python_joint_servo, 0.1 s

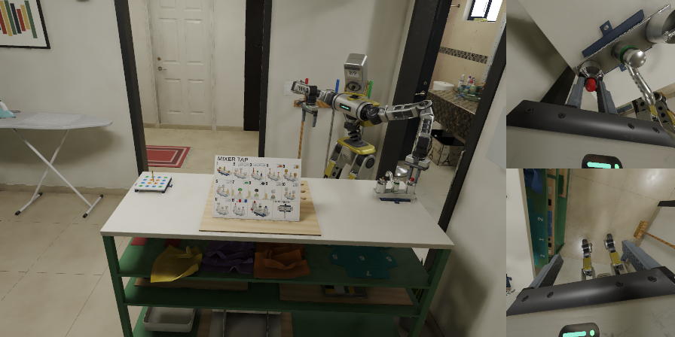R joints 108 13 -86 90 108 -98 79, 404 7 263, 0 0 -100, 0 -100 0, 110. L joints 45 122 -77 87 116 -66 -21, 152 664 122, 0 0 -100, 30 -95 0, 24. Torso joints 443. Base. Camera 1620 1707 927, -39 -81 -44, -91 42 3
right.servo_j([1.883, 0.224, -1.505, 1.570, 1.877, -1.702, 1.379])
right.gripper.move(0.110)
left.servo_j([0.790, 2.129, -1.350, 1.514, 2.021, -1.152, -0.360])
left.gripper.move(0.024)
torso.move(0.443)
base.move(0.000, 0.000, 0.000)

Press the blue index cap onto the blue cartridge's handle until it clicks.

left.servo_j([0.789, 2.128, -1.350, 1.512, 2.022, -1.154, -0.360])
left.gripper.move(0.030)
